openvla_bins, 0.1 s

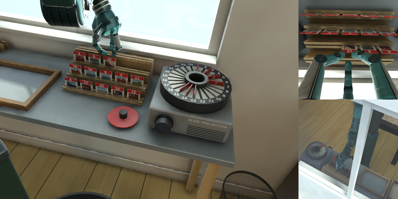R -147 -182 898, -3 65 76, -74 -53 42, 21, tips 0 -19 153, 16 9 153, -16 9 153. Base. Camera 591, 7 -77 -63

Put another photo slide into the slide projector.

127 131 131 119 127 130 36 128 128 128 128 128 128 128 128 128 128 128 128
